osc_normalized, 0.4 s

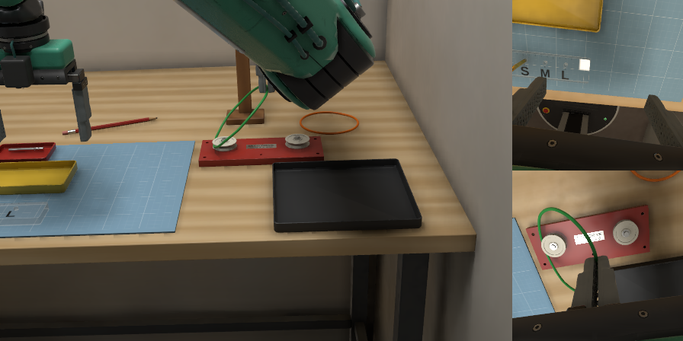R 701 -340 120, 0 -1 -100, 7 -100 1, 3. L 499 -49 128, 0 0 -100, 0 -100 0, 110. Camera -321 -423 476, 89 9 -44, 8 -100 -4

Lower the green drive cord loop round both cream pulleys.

[0.026, -0.052, -0.031, 0.002, 0.002, 0.125, 1.00, 0.000, 0.000, 0.000, 0.000, 0.000, 0.000, -1.00]
